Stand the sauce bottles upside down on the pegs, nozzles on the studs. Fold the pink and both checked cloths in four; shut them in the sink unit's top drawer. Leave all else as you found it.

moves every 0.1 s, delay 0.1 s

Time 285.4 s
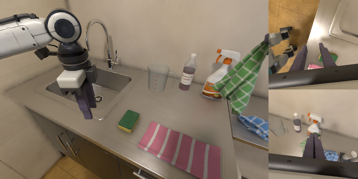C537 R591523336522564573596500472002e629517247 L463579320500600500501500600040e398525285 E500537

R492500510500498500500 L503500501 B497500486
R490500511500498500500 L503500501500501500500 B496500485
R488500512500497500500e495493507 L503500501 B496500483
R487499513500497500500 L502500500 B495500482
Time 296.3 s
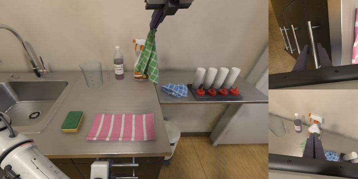C537 R518523380486564575598499519002e583506287 L474640301500578563500437578029e411561289 E500537

hold
hold
L500501501
L500502503501500500500
L500504504502500500500
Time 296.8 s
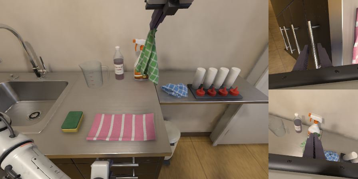C537 R518523380486564575598499519002e583506287 L474640301500578563500437578029e411562289 E500537

L500504503
L500504504501500500500
L500504504501500500500
L500504504502500499500
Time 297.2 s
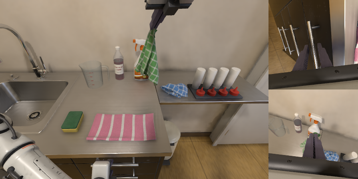C537 R518523380486564575598499519002e583506287 L474642303500576565500435576029e411563289 E500537

L500504504
L500504504501500500500
L500504503
L500504503501501500500
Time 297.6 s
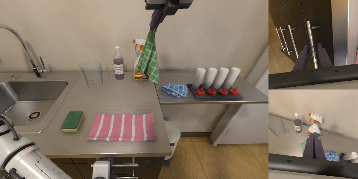C537 R518523380486564575598499519002e583506287 L474644305500575566500434575029e411564288 E500537

L500503503
L499501502501500500500
L500500501
hold
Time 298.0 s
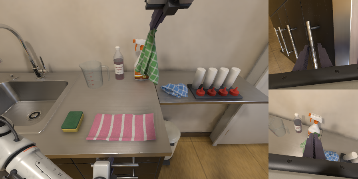C537 R518523380486564575598499519002e583506287 L474645305500574567500433574029e411564288 E500537

L500500500
L500500500500500500471e502497502
hold
hold
hold
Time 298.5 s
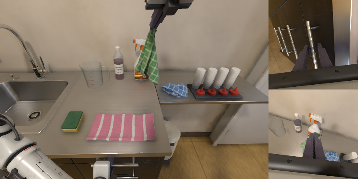C537 R518523380486564575598499519002e583506287 L474645305500574567500433574015e412564289 E500537

hold
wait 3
L500499500
L500499498
L500499496499500501500
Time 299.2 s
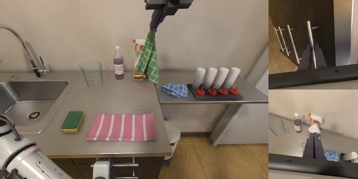C537 R518523380486564575598499519002e583506286 L474645305500574567499433574012e412564288 E500537

L500499494
L500499491498501501500
L500499490
L500499488498501501500
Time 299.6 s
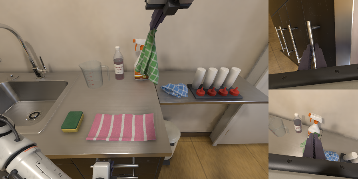C538 R518523380486564575598499519002e583506286 L474645304500575566499434575012e412564288 E500537

L500499487497501501500
L500499486
L500499488497501501500
L500499489
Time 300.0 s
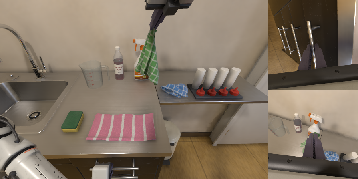C537 R518523380486564575598499519002e583506286 L474645301500577564499436576012e412565288 E500537

L500499490498501501500
L500499491
L499499492498501502500
L499499492
